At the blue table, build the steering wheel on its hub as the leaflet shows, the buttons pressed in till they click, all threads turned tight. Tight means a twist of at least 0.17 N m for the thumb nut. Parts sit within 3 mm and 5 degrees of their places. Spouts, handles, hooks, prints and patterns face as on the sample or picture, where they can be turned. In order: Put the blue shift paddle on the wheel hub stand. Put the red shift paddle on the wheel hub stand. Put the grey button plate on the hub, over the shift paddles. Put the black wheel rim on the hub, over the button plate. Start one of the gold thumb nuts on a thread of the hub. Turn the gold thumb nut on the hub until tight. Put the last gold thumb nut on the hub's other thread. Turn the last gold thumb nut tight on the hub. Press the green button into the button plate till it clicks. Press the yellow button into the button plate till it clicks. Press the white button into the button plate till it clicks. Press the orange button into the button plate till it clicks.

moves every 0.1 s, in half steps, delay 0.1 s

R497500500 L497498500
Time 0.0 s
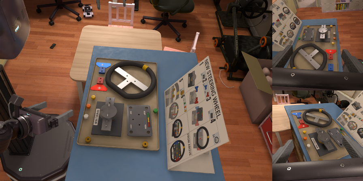C549 R446668369549541577587475458110e392567335 L481648503512546412402518496110e394621576

B504496497
B512486491
B522475484
R506504488 B527469481
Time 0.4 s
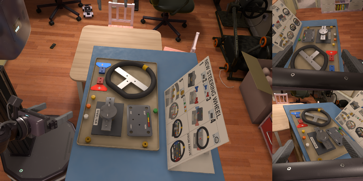C549 R447667365551541576586474456110e393567332 L484647499511545411402519497110e398621573

B525471482
L501500494 B517481488
hold
hold
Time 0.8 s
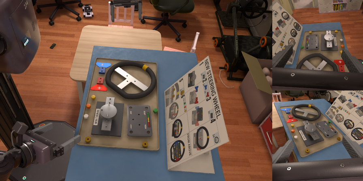C549 R456669346554541574584476452110e398567319 L500648478506547412402518503110e415621559

hold
hold
hold
hold
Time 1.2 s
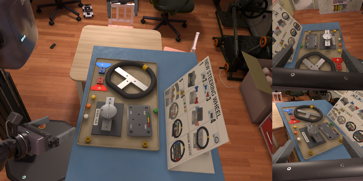C549 R453667352554541573584474453110e397567320 L495647484507545411402519502110e414620560

hold
hold
hold
hold
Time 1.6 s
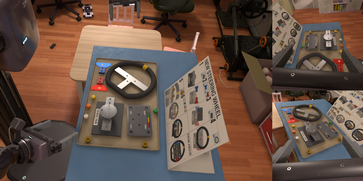C549 R454668349554541574584475452110e398567320 L497648481507546411402518502110e415621560

L494510502500500500460
L492524499500500500460
L482546498501500502460
L471566501504500502500
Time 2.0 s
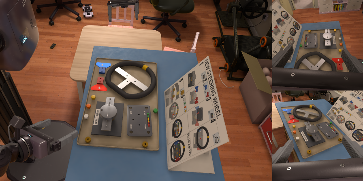C549 R454668350554541574584475452110e398567320 L496652482507546411402518502106e414621560

L464582504508500504460
L460592506510500507460
L459596505511500509472
L461598504514500510500
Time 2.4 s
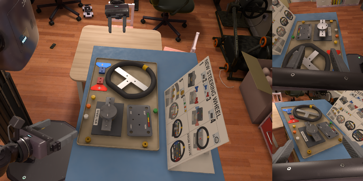C549 R454668350554541574584475452110e398567320 L488670483504551414401514503048e410621561

L461596504514500510500
L461596504513500508500
L460596506513500508500
L460596506513500508500
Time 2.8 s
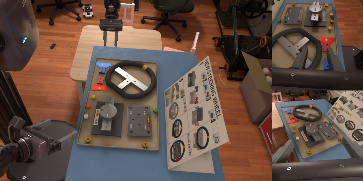C549 R454668350554541574584475452110e398567320 L480692484500560420400506504042e409623561

L461596504513498508500
L464594501512498506500
L471580501508500504500
L479562498504500502500
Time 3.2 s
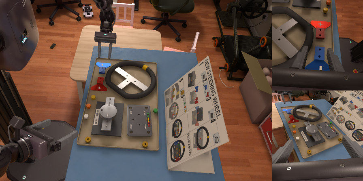C549 R454668350554541574584475452110e398567320 L472713484498567425400501504042e411627560

L488542497
L495524496
L498510497
hold
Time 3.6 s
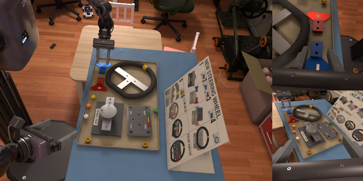C549 R454668350554541574584475452110e398567320 L470721484497567426400500504042e413631559

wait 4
L497498500
hold
hold
L499506496
L500514493
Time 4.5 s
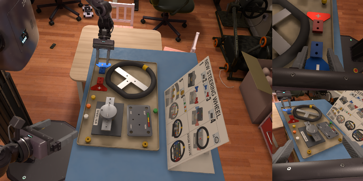C549 R454668350554541574584475452110e398567320 L470721483497567426400500504042e413631559

L499522491
L499526491
L499522491
L498514494
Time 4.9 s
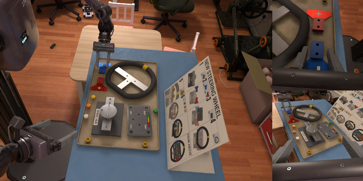C549 R454668350554541574584475452110e398567320 L470726482497567426400500504042e415634558

L499506498
hold
hold
L497498500502500499460
